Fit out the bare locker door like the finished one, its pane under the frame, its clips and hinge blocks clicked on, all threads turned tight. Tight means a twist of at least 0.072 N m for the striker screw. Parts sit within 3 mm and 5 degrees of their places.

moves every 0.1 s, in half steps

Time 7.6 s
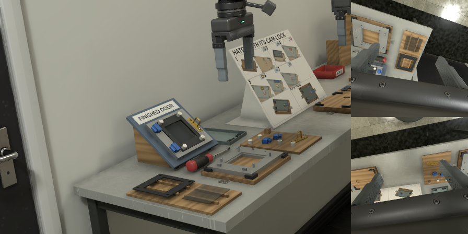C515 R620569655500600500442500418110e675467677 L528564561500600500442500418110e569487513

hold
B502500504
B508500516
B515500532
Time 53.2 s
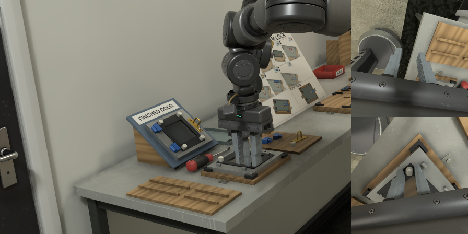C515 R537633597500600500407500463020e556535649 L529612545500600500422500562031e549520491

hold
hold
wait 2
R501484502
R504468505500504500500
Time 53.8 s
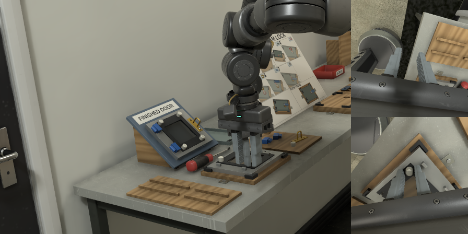C515 R537632597500600500407500463020e556534649 L529612545500600500422500562031e549520491

R517466521500520500500
R535474542500538500506
R550484566500548500500
R559494577500550500500
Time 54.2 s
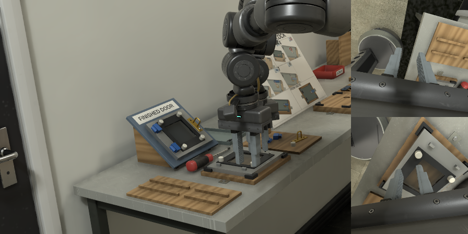C515 R543626605499600500401499486026e556531659 L529612544500600500422500562031e549520491

R566500583499550498500
R567504582499548498500
R567506580501546497500e509504577
R567510580502546499500e512502569
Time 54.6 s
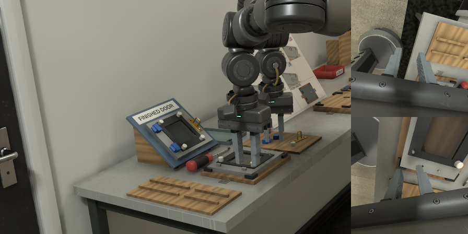C515 R557626622500600500402500521026e557532678 L529612545500600500422500562031e549520491

R567512580502548499500
R564514579499550498500
R551516563499546498500
R537518547502540499500
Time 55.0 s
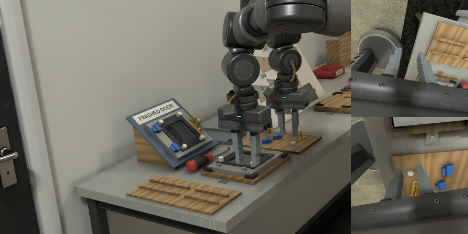C515 R570629638500600499415500553026e560534692 L529612545500600500422500562031e549520491

R519510525502524499500
R507504506
R499500498500502500500
hold
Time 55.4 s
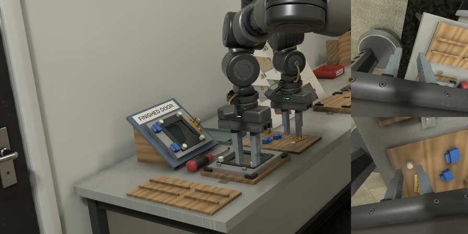C515 R573631641500600500422500562026e560536695 L529612544500600500422500562031e549520491

hold
R500512500
R498524501
R498526501
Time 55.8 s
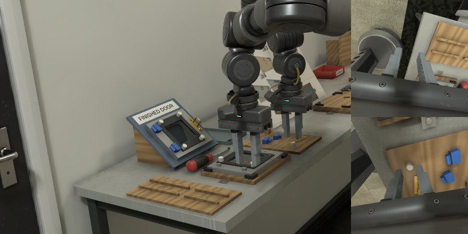C515 R572633641500600500422500562026e560538695 L529612545500600500422500562031e549520491

R500522500
R500518500
R500512500
R500506500
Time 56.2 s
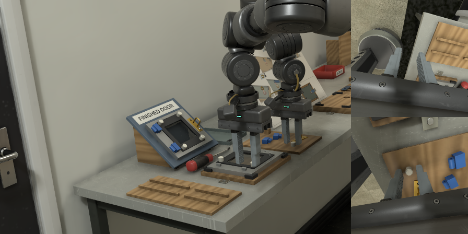C515 R572637641500600500422500563026e559542694 L529612545500600500422500562031e549520491

hold
hold
R500500500500500500474
hold
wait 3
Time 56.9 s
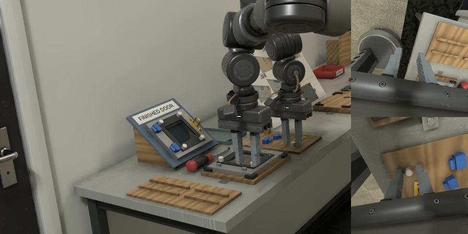C515 R572637641500600500422500562025e559542694 L529612545500600500422500562031e549520491

hold
hold
hold
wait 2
R500474500500502500500
